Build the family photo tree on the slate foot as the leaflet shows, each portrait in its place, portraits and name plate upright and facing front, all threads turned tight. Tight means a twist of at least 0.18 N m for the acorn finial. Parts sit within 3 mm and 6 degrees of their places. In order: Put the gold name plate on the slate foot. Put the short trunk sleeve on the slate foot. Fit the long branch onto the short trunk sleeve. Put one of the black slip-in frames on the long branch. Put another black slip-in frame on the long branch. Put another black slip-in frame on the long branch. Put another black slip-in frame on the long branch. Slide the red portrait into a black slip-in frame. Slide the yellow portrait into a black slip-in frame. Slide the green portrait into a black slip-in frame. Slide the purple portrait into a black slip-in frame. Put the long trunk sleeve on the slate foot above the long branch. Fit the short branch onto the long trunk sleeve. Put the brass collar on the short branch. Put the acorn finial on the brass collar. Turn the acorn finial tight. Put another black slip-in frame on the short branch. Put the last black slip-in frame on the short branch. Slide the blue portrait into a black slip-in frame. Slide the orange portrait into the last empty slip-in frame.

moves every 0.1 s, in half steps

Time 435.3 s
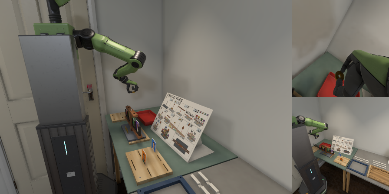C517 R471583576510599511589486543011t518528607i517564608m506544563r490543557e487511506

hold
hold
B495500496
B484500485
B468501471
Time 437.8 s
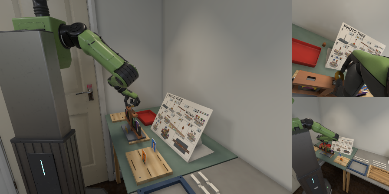C517 R474589498498600505600502504012t518528607i517564608m506545562r490543556e476524427

R486504493
hold
R498500499
hold
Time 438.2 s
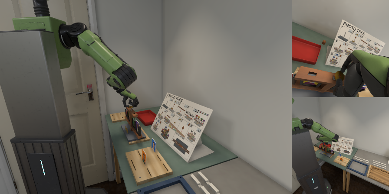C517 R472590497497600504600503503012t518528607i517564608m506545562r490543556e475526427

Rt499508497
hold
hold
R500502504502498501500
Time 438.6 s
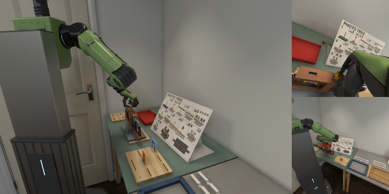C517 R472590497496600504600503503012t517527608i518563608m506545562r490543556e474526427

R501506507502496501500
R502506505502494501500t499510495
R500504504502494501500
hold
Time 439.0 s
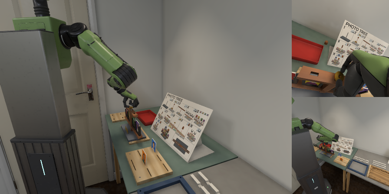C517 R472591499495600505600504507012t517527608i518563608m506545562r490543556e475525427

hold
hold
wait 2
R500500500500490500500
R503500499502480501500
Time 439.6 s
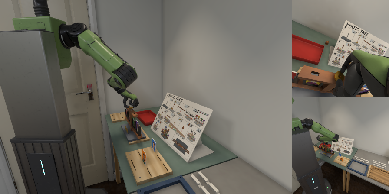C517 R472591499495600505599504510012t517527608i518563608m506545562r490543556e476524426

R501500498502478501500
R498500499501478503500
R499500502501476503500
R503500504499472502500
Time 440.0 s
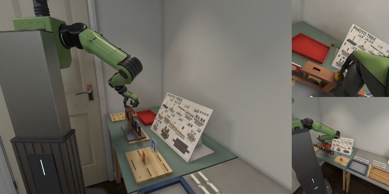C517 R472591499493600505596506527012t517527608i518563608m506545562r490543556e482515427

R502500501498472504500
R498502499498472504500
R500504500497474505500
R503506499495476504500
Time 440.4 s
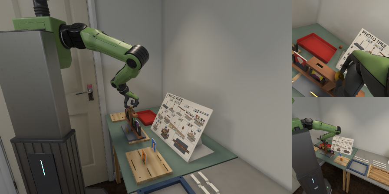C517 R473591499489599502589508546012t517527608i518563608m506545562r490543556e490504433

R500506500496480503500
R497504501496486503500
hold
hold
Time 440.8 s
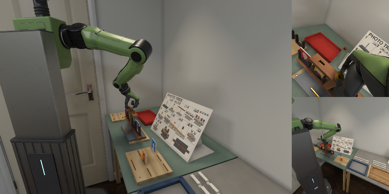C517 R473592499488599499583511555012t517527608i518563608m506545562r490543556e493499437

R500500500500500500500
hold
hold
R500506500500494500500
R500512500497490501500
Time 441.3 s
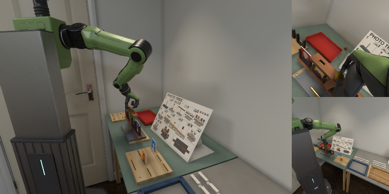C517 R473593499488599498581511557012t517527608i518563608m506545562r490543556e493499437

R500512500497490501500
R499508502500494500500
R499504502
hold
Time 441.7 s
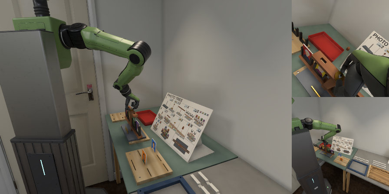C517 R473595499488599497579512560012t517527608i518563608m506545562r490543556e492501435

hold
Rt500505498i501494498
Rt500499500i500499500
Rt500498500i500502500
Rt500497500i500503500
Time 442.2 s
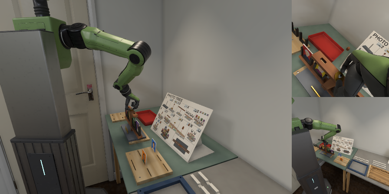C517 R473595499487599497579512560014t517526608i518564608m506545562r490543556e492501435

Rt499496500i499505500
Rt499491500i498511500m500499505r500499504
Rt499494499i499509499m500499506r500499505
Rm500500506r500499505
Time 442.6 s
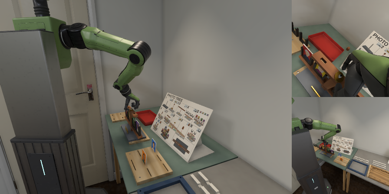C517 R473595499487599497579512560026t516518607i516575608m506544567r490542560e492501435

Rt500500499m500500506r500499505
Rm500499505r500499505
R500494500499498497500m500499504
R500480500497498496500
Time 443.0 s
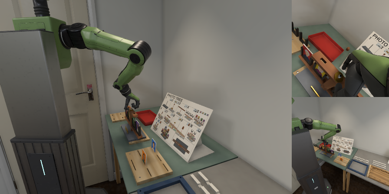C517 R473594499489599496579511560026t516518607i516575607m506543573r490541565e492500435

R499462502496500491500
R499446502493500483500m500500501
R499440502493500478500
R499444502495498479500e520458569
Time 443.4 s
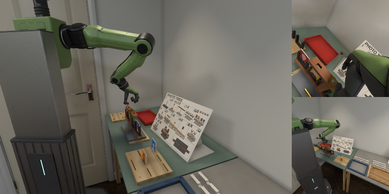C517 R473584499499600493580505560026t516518607i516575607m506543574r490541566e498491448

R500456500498498483500e512472549
R500470500498498487500e506486528
R503482499499498493500
R503492499e502498505
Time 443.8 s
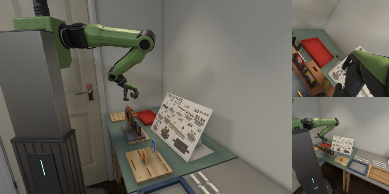C517 R474577500508599492579499561026t516518607i516575607m506543574r490541566e500486456

R500498500499500497500e499502497
Re499506497
R498500499500500500500e500500500
hold
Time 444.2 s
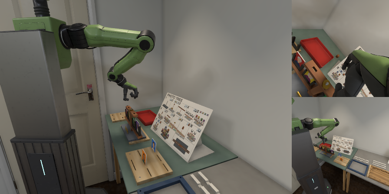C517 R474577500509599491579498561026t516518607i516575607m506543574r490541566e500486456

R500500500
Rt501498504i500503506m500500504
Rt502491512i501513514m499505522
Rt503481516i503523516m498528543
Rt498476512i506523510m498552543
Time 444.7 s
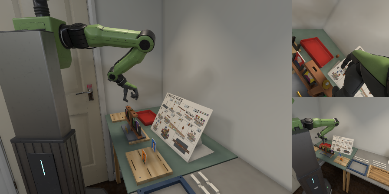C517 R474577500509599491579498561047t518508619i517591622m505550600r490541566e500486456

Rt498481504i506515502m499554525
Rt498489500m503533506
Rt499495499i502502500m502516500
hold
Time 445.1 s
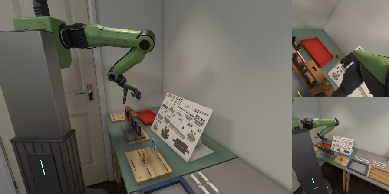C517 R474577500509599491579498561096t516488623i523606624m506603625r490541566e500486456

B501500501
B509500505
B524500511
B540500512
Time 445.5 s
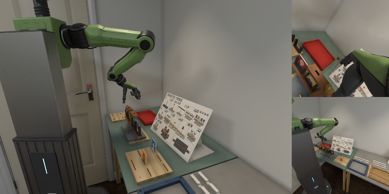C517 R472577506509599492577498564096t515488623i523604625m506607625r490541566e500486465

B549500511
B549500514
B542499512
B529499506
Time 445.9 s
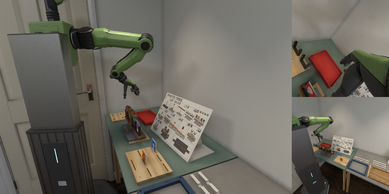C517 R470577534510599492573499568096t515488623i523604625m506607625r490541566e500486491

hold
hold
hold
hold
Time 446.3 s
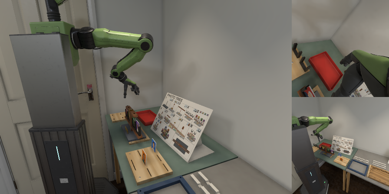C517 R470577535510599492574498567096t515488623i523604625m506607625r490541566e500486494

hold
hold
hold
hold
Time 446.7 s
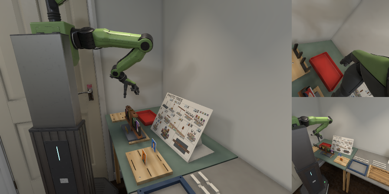C517 R470577536510599492574498568096t515488623i523604625m506607625r490541566e500486494

hold
hold
R502500504t500503501i500499500m500499500 B500500500
R520504513502502494500t500513502i500491501m500491500e500502500
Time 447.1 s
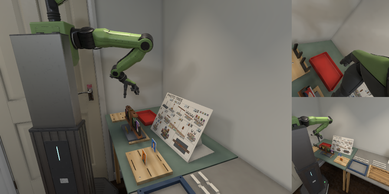C517 R470577535510599492574498568096t515488623i523604625m506607625r490541566e500486495

R541508524502502489500t500515501i500489500m500488500e498510484
R565512535505504484500t500512500m500488500
R583512544506506480500t500509499m500488500
R593510548504508479500t500512500i501493499m500488500
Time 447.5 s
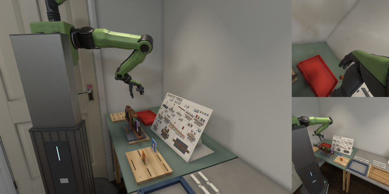C517 R483579542520598494575488565071t515505624i523591626m506591625r490541566e499490490

R597506546504510479500t500507500i500489500m500488500
R600504540503510481500t500505500i500489500m500495500
R602502534503512481500t500503500i500495500m500496500
R605502529500512481500t500501500i500500499
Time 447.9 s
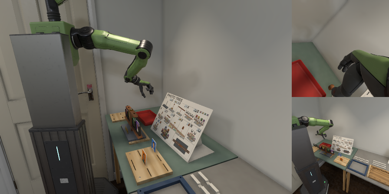C517 R501581550532595494577478560053t515513624i524580625m506581626r490541566e497497486

R607504522499514483500t500507500i500498500m500495499r500500499
R608508513495516485500t500501500i500498500m500499500r500500501
R607512504494518487500t500508499i500494500m500496499r500500499
R605518496492520490500t499498500i500500501m500501500r500500501
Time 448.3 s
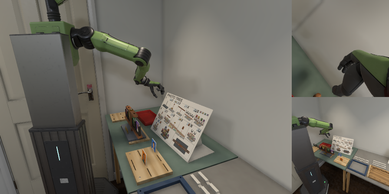C517 R527584553541590486581471551045t516518624i524577625m506577625r490541566e494508484

R601528487490522494500i500502500
R591544477486522500500
R575558472484520506500t500498500
R553572470484518511500
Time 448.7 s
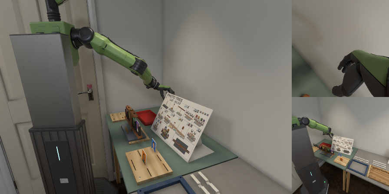C517 R546594549537588471588476540048t515515624i524579625m506578625r490541566e487523489

R530582472483516515500
R504592479484510521500
R488594485488506523500
R482582491497502519500
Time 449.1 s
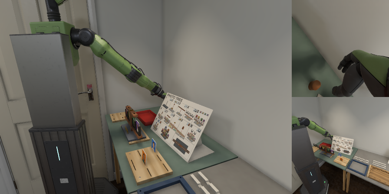C517 R548613544521588458594494534049t515515624i524579625m506578625r490541566e477534503

R486566496503500514500
R492546497506498509500
R494532498507498504500
R498514499506500502500
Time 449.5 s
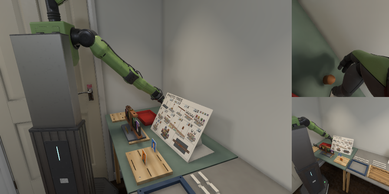C517 R546624543514591460594500534049t515515624i524579625m506578625r490541566e473537510

R498504499
hold
hold
R500500500
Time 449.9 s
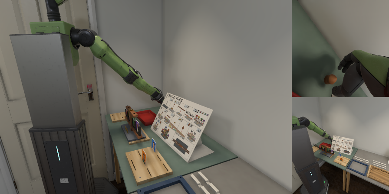C517 R545625543514591462594500534049t515515624i524579625m506578625r490541566e473537510

hold
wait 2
R499500497
R499500497498500499500
hold
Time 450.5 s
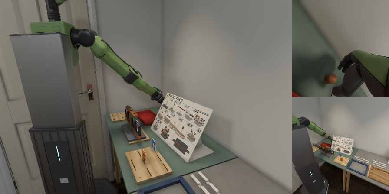C517 R545625543514591461594500534049t515515624i524579625m506578625r490541566e473537510

R500498500
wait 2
R500502500
R500510500e500512500
R499526502e501528498
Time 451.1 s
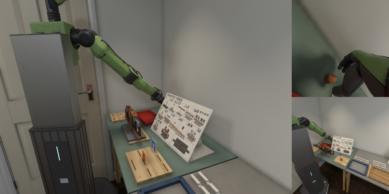C517 R545626543514591461594500534049t515515624i524579625m506578625r490541566e473538510

R500540500e500540500
R502542501e499540502
R499532502e500532500
R499514502
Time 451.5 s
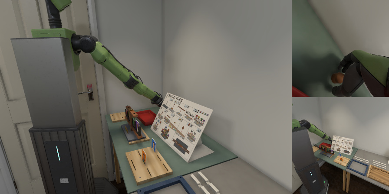C517 R545634543514591461594500534049t515515624i524579625m506578625r490541566e473546509

hold
hold
hold
hold
Rt500505500i500496500m500496500
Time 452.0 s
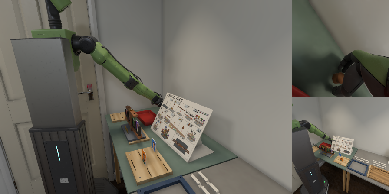C517 R545634543514591461594500534049t515515624i524579625m506578625r490541566e473547510

Ri500495500
Rt500505500i500495500m500496500
Rt500504500i500495500m500496500
Rt500504500i500495500m500496500
